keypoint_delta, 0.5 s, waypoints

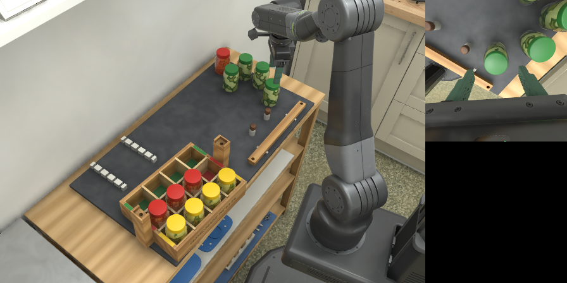R 228 903 1061, 0 100 0, -7 0 100, 72. Base. Camera 1056, 2 77 64, 100 -3 0

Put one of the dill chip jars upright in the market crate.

R500548500499500509500499493 B500500500
